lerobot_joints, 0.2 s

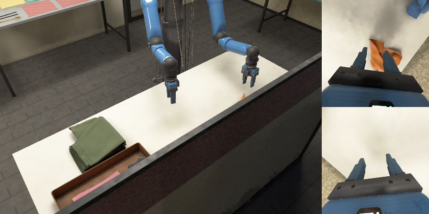R joints -5 32 76 0 -98 -91, 652 -169 172, 17 1 -99, -98 -9 -17, 60. L joints 16 20 88 -2 -101 -75, 558 358 133, 10 6 -99, 85 52 11, 47. Torso joints 757. Base. Camera 1816 -439 1246, -71 13 -69, 18 98 0
{"right_j1.pos": -4.7, "right_j2.pos": 31.8, "right_j3.pos": 75.8, "right_j4.pos": 0.0, "right_j5.pos": -97.8, "right_j6.pos": -90.8, "right_grip.pos": 64, "left_j1.pos": 15.9, "left_j2.pos": 20.2, "left_j3.pos": 87.6, "left_j4.pos": -1.7, "left_j5.pos": -101.4, "left_j6.pos": -74.8, "left_grip.pos": 50, "t1.pos": 757.0, "forward.pos": 0.0, "left.pos": 0.0, "turn_left.pos": 0.0}

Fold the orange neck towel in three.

{"right_j1.pos": -4.7, "right_j2.pos": 31.7, "right_j3.pos": 75.9, "right_j4.pos": 0.1, "right_j5.pos": -97.9, "right_j6.pos": -90.8, "right_grip.pos": 64, "left_j1.pos": 17.3, "left_j2.pos": 24.3, "left_j3.pos": 76.3, "left_j4.pos": -0.7, "left_j5.pos": -96.2, "left_j6.pos": -77.4, "left_grip.pos": 42, "t1.pos": 757.0, "forward.pos": 0.0, "left.pos": 0.0, "turn_left.pos": 0.0}
